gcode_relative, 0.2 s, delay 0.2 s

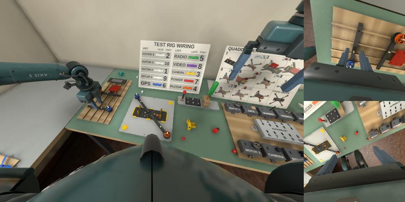R 330 -285 315, 0 -1 -100, -43 -90 1, 110. L 467 297 53, 1 0 -100, 98 -20 1, 32. Base. Head 0 48. Camera 108 0 478, 67 0 -74, 0 -100 0

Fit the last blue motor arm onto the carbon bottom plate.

T2 G91 G1 X0.0 Y0.0 Z-12.3
